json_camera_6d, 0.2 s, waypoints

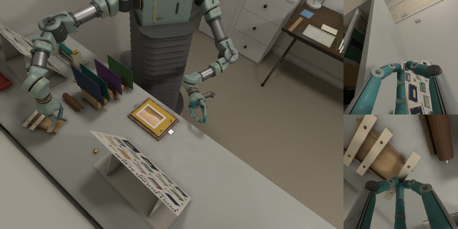R -544 17 1008, -14 55 82, 98 18 4, 2, tips 0 -14 146, 4 10 145, -3 -1 141. L 155 26 1067, 24 86 -45, 27 -51 -82, 8, tips 0 21 147, 7 -3 146, -7 -3 146. Base. Camera 968, 12 -56 -82
{"right": {"position": [-0.544, 0.017, 1.008], "rotation": [0.128, -0.816, 0.564, 0.982, 0.182, 0.040], "gripper": 0.002, "thumb": [0.000, -0.014, 0.146], "index": [0.004, 0.010, 0.145], "middle": [-0.003, -0.001, 0.141]}, "left": {"position": [0.155, 0.026, 1.067], "rotation": [0.932, -0.077, 0.353, 0.269, -0.506, -0.820], "gripper": 0.008, "thumb": [0.000, 0.021, 0.147], "index": [0.007, -0.003, 0.146], "middle": [-0.007, -0.003, 0.146]}, "base": [0.000, 0.000, 0.000]}

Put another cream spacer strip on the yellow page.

{"right": {"position": [-0.501, 0.019, 1.003], "rotation": [-0.100, -0.839, 0.535, 0.985, -0.009, 0.170], "gripper": 0.000, "thumb": [0.000, -0.004, 0.141], "index": [-0.005, -0.003, 0.138], "middle": [0.000, 0.000, 0.139]}, "left": {"position": [0.155, 0.026, 1.067], "rotation": [0.932, -0.077, 0.354, 0.269, -0.506, -0.819], "gripper": 0.007, "thumb": [0.000, 0.021, 0.146], "index": [0.005, -0.003, 0.146], "middle": [-0.006, -0.004, 0.145]}, "base": [0.000, 0.000, 0.000]}
